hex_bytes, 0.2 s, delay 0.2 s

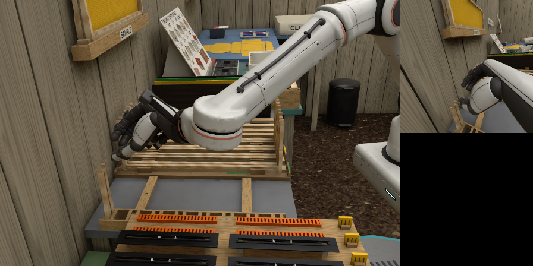R -196 357 722, -76 64 14, -4 -25 97, 34, tips 21 39 176, 34 94 178, 9 94 178, -14 57 94, -30 55 84. Base. Camera 537, -2 42 91, 100 5 0

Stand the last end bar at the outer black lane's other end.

7FF7AF814800800800C15800800800800800800800800800800800800800800800800800800
